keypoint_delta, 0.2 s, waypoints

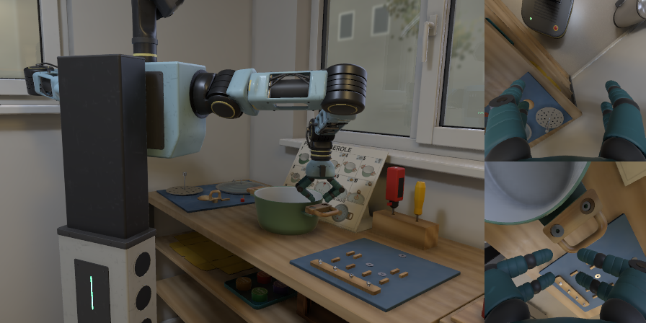R 233 314 1147, 0 100 0, 100 -1 -4, 28, tips 19 -22 109, 19 22 109, -19 22 109, -19 -22 109. L -388 158 1449, 0 100 -1, -99 0 13, 112, tips 19 66 131, 19 -66 131, -19 -66 131, -19 66 131. Base. Camera 446, 0 16 99, 100 -1 0

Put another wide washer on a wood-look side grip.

R535503427497501505505501495t500500500i500500500m500500500r500500500 L500499499500501500500501500 B500500500
